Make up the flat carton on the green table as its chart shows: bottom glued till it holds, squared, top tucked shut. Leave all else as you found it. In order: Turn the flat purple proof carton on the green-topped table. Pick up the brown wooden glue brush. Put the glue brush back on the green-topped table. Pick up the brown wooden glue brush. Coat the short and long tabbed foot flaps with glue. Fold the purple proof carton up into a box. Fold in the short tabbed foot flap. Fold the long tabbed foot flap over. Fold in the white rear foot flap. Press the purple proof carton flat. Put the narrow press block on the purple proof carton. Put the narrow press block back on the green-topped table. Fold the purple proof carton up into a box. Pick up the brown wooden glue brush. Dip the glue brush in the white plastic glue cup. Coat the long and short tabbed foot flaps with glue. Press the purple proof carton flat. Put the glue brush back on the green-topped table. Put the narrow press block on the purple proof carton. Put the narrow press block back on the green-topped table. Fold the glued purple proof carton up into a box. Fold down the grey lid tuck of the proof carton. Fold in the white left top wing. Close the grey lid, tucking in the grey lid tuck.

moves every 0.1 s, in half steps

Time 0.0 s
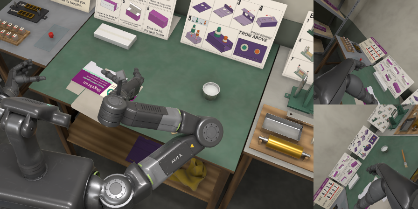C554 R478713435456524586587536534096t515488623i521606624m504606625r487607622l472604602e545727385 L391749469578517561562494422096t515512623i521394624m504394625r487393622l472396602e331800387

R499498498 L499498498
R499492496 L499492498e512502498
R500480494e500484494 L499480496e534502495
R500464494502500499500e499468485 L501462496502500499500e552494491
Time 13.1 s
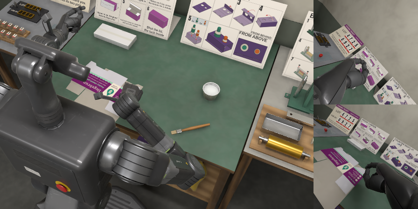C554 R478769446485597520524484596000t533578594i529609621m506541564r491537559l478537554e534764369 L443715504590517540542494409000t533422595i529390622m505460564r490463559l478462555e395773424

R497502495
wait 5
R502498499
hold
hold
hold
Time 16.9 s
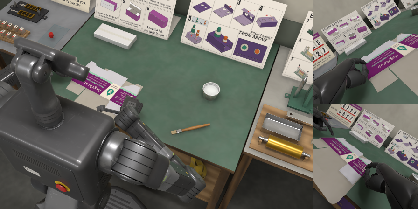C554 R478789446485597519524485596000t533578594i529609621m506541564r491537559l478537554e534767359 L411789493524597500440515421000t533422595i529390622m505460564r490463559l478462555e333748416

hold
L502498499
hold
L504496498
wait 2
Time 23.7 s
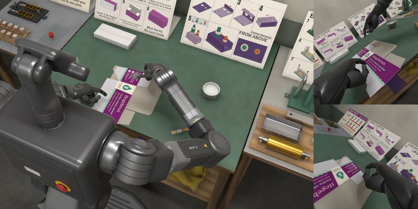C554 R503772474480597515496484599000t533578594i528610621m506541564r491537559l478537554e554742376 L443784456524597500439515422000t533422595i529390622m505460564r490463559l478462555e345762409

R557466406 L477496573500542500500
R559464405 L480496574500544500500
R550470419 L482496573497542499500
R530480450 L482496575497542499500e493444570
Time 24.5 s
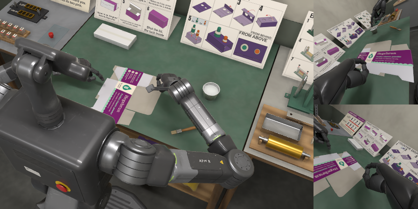C554 R514765455480597514495485599000t533578594i528610621m506541564r491537559l478537554e566734357 L435783484520597487407514468000t533422595i529390622m505460564r490463559l478462555e341742438

L490496573500544500500
L495494573500544500500
L497494563500538500500
L497496537500524500500
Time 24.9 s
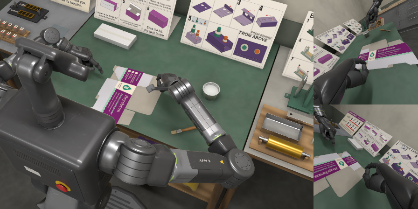C554 R515765455480597514496485599000t533578594i528610621m506541564r491537559l478537554e566734357 L434782498516597481401515495000t533422595i529390622m505460564r490463559l478462555e355743449

hold
L499498498
hold
hold
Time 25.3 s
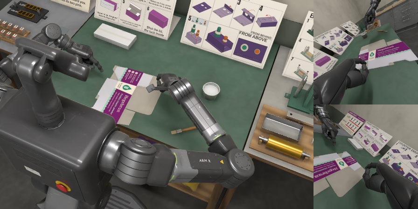C554 R514765455480597514495485599000t533578594i528610621m506541564r491537559l478537554e566734357 L433782499515597480401515499000t533422595i529390622m505460564r490463559l478462555e357743450

hold
Rt500499501
Rt499488513i499499501m499498509
Rt496468527i497496503m499505534r500500501l500500501
Rt490432530i496496503m500531555r500502505l500501503
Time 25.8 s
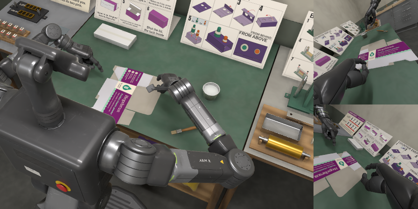C554 R515765455480597514495485599001t531558615i526608623m505540587r491538559l478537555e566734357 L433782500515597481401515499000t533422595i529390622m505460564r490463559l478462555e357743450

Rt487427517m501565549r500501505l501500503
Rt487447503m501559526r500501504l501501504
Rt491471495r499502503
Rm500512499
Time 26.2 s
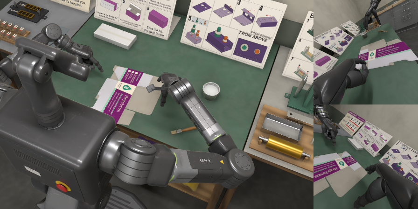C554 R515765455480597514495485599096t516492624i524606624m506603626r490540565l479538559e566734357 L433782500515597481401515499000t533422595i529390622m505460564r490463559l478462555e357743450

Rr500501501l500501501
R515498489499498498500t499506500i499496501m500497499r500500501
R547498469496492491500t500513501i499490501m500490500
R579500447491488486500t500515501i500488501m500489500
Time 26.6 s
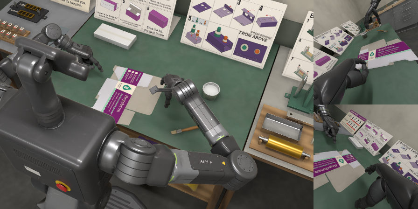C554 R520765451483598512492487599085t515499624i523597626m506599625r490540566l479539560e567732354 L433782500515597480401515499000t533422595i529390622m505460564r490463559l478462555e357743450

R594500437490486483500t500513500i500489500m500488500
R598500436490486483500t500512500i500490500m500488500
R596498437491486482500t500513500i500490500m500488500
R592508438490486485500t500514500i500490500m500488500
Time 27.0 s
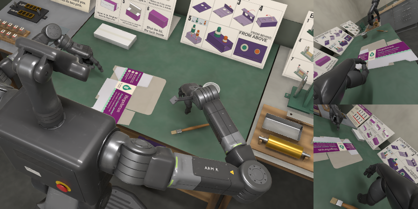C554 R539766439494600504482494598055t515514625i524584626m506583626r490540566l479539560e572722341 L434782499515597481401515499000t533422595i529390622m505460564r490463559l478462555e357743450

R583528443491488486500t500511500i500489500m500488500
R565556456492490488500t500509500i500489500m500488500
R538586473t500502500i500489500m500495500
R515590490t500502500i500494500m500495500
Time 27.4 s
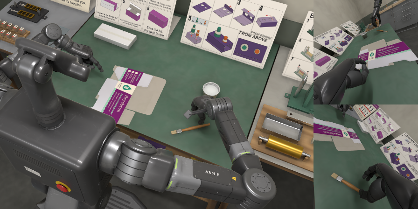C554 R550778432499600500476500597033t515524625i524570626m506572626r490540566l479539560e572718333 L434782499515597481401515499000t533422595i529390622m505460564r490463559l478462555e357743450

R501560497t500505499i500496499m500496499
R498520501t500500499m500499500
Rt500505499i500497499m500497499
Rt500499500i500500501m501500500
Rt500499501i500501501
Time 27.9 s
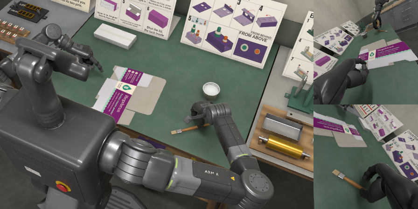C554 R550783432500600500476500597026t515527624i524567625m506568625r490540566l479539560e571721333 L434782499515597481401515499000t533422595i529390622m505460564r490463559l478462555e357743450

hold
hold
R497496499
hold
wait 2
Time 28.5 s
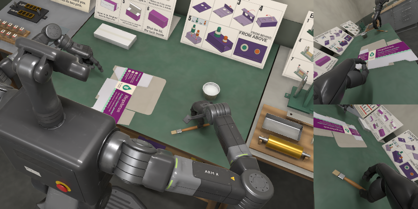C554 R550783432500600500476500597029t515525625i523568626m507568625r490540566l479539560e571721333 L434782499515597481401515499000t533422595i529390622m505460564r490463559l478462555e357743450

R500512500
R500526500
R499538498
R499534498
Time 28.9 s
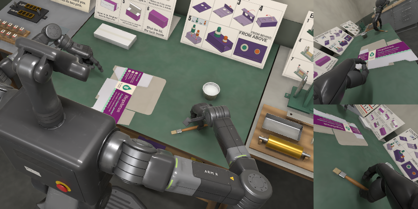C554 R550788432500600500476500597029t515525625i523568626m507569625r490540566l479539560e571723334 L434782499515597481401515499000t533422595i529390622m505460564r490463559l478462555e357743450

R499528498
R499516498
R500512500
R499508498
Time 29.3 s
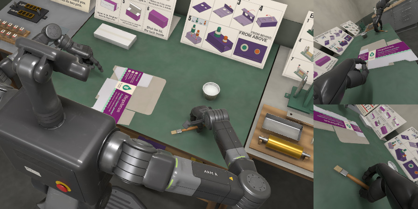C554 R550791432500600500476500597029t515525625i523568626m507569625r490540566l479539560e570724334 L434782499515597481401515499000t533422595i529390622m505460564r490463559l478462555e357743450

R499506498
R499502498
hold
Ri500500499
hold
Rt500506500i500495500m499496500
Ri500497501
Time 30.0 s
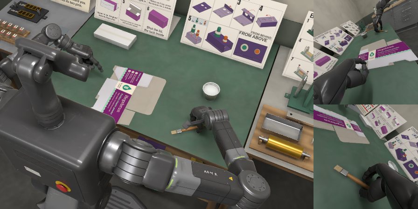C554 R550791432500600500476500597026t515526625i524566625m506567625r490540566l479539560e570725334 L433782499515597481401515499000t533422595i529390622m505460564r490463559l478462555e357743450

Ri500496500m500495500
Rt500507499i500494499m500496500
Rt500507499i500494499m500496500
Ri500496500m500495500
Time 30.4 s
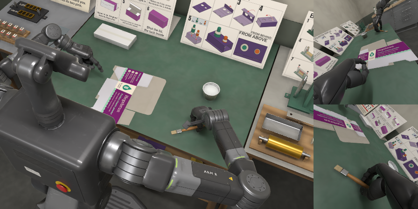C554 R550792431500600500476500597014t515531625i524559625m506561625r490540566l479539560e570725334 L433782499515597481401515499000t533422595i529390622m505460564r490463559l478462555e357743450

Rt500505500i500497501m500495500
Rt500505500i500497500m500495500
Rt500506500i500495500m500495500
Rt500504499i500498500m500499500
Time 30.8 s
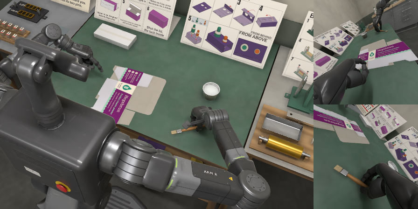C554 R550791432500600500476500597010t515532626i524557626m506557626r490540566l479539560e570725334 L433782499515597481401515499000t533422595i529390622m505460564r490463559l478462555e357743450

Rt501509497i499497499m500498498r500500499l500500499
Rt501514495i499495497m500496497r500500497l501500497
Rt502516495i499494497m500494497
Rt502514496r500500497l501501497
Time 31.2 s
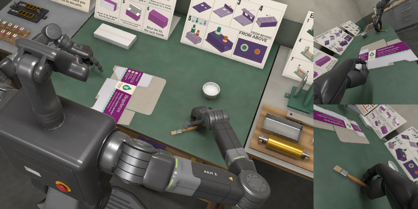C554 R550792431500600500476500597008t515534625i524557625m507557625r490540563l479539557e570725334 L433782499515597481401515499000t533422595i529390622m505460564r490463559l478462555e357743450

Ri499493498r500500497l501500497
Rl500500498
Rr500500497l500500498
hold
Rr500501497l500501498
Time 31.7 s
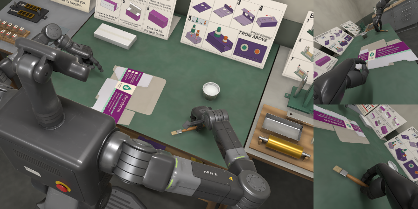C554 R550792432500600500476500597008t515534625i524557625m507557625r490540559l479540554e570725334 L433782499515597481401515499000t533422595i529390622m505460564r490463559l478462555e357743450

L504500498
R497496499 L525504488
R497488499m499494497r500501498l500501498 L547508478
R500482500 L542506478
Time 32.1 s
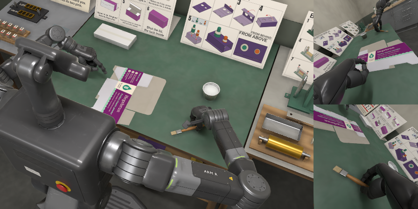C554 R550791432500600500476500597008t515534625i524557625m507557625r490541557l478541552e570724334 L439783497515597480401515499000t533422595i529390622m505460564r490463559l478462555e358744450

R502476499
R499458498r499502499
R498438501501500497500
R506420513504496494500 L498498501
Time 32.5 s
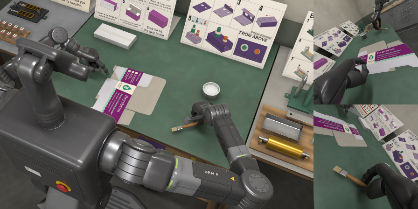C554 R550782432501600500476500597008t515534625i524557625m507557625r490543556l478541551e571722333 L440783496515597481401515499000t533422595i529390622m505460564r490463559l478462555e359745450

R514418524506494488500
R526428545510490480500e507486530
R534442562513486472500
R540452570516484468500
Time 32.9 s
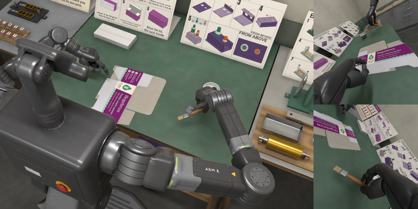C554 R556769441515599508469497595008t515534625i524557625m507557625r490543556l478541551e572719338 L440783496515597481401515499000t533422595i529390622m505460564r490463559l478462555e359745450

R537458569517484465500
R536458567519484465500
R534460566519484465500
R533462564518484467500
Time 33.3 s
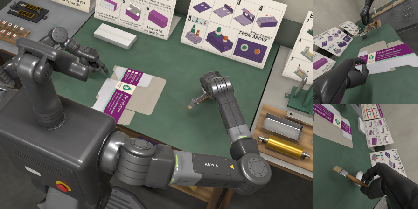C554 R564762455534591521458495591008t515534625i524557625m507557625r490543556l478541551e572721346 L440783496515597481401515499000t533422595i529390622m505460564r490463559l478462555e359745450

R530464563517484465500
R529464561519482465500
R527466558519482465500
R527466556519484466500
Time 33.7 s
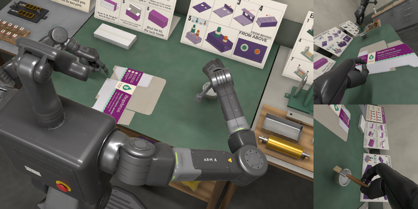C554 R570755467551579536447496585008t515534625i524557625m507557625r490543556l478541551e571722353 L440783496515597481401515499000t533422595i529390622m505460564r490463559l478462555e359745450

R525470557519484466500
R523476553518484467500
R521486550518484467500
R515508537512488474500
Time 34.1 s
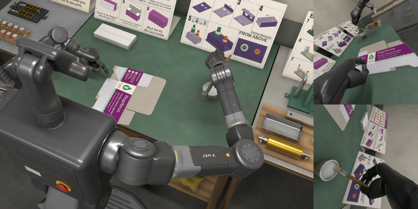C554 R575751478561562550438499578008t515534625i524557625m507557625r490543556l478541551e570723359 L440783496515597481401515499000t533422595i529390622m505460564r490463559l478462555e359745450

R510532522507492483500
R504550509
R500556500t503514496
R498550496
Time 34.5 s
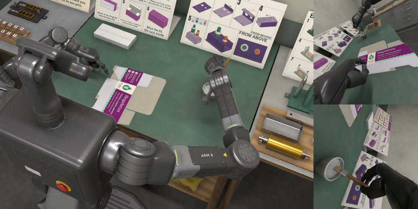C554 R576760480563558552436501577008t515534625i524557625m507557625r490543556l478541551e568727360 L440783496515597481401515499000t533422595i529390622m505460564r490463559l478462555e359745450

R501538497
R499530498
R499528498
R499518498
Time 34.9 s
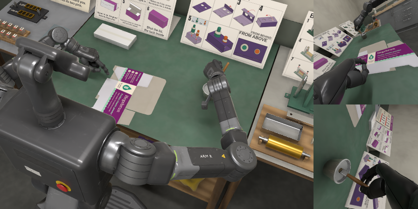C554 R576767480563558552436500577008t516534625i524557625m507557625r490543556l478541551e567730360 L440783496515597481401515499000t533422595i529390622m505460564r490463559l478462555e359745450

R500508500
R503500501
R503498501
R502482499
